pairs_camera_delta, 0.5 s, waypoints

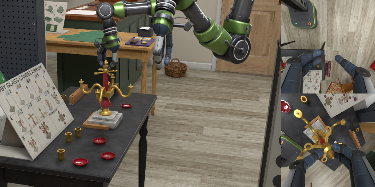R -151 -127 1854, -22 81 54, -68 -52 52, 16, tips 0 -18 144, 12 17 146, -12 15 146. L 60 -94 1245, -4 94 35, -29 32 -90, 34, tips 0 26 146, 12 -25 146, -12 -25 147. Base. Camera 1491, 3 -95 -32

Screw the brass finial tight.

R: position x=-6 y=+0 z=+0 rotation rx=+0.3 ry=+68.7 rz=+25.0 grip=-15 thumb thumb_x=+0 thumb_y=+9 thumb_z=-3 index index_x=+0 index_y=-6 index_z=-2 middle middle_x=+0 middle_y=-4 middle_z=-1 | L: position x=-1 y=+0 z=+0 grip=+1 thumb thumb_x=+0 thumb_y=+0 thumb_z=+0 index index_x=+0 index_y=+0 index_z=+0 middle middle_x=+0 middle_y=-1 middle_z=+0 | base forward=+0 left=+0 turn_left=+0.0
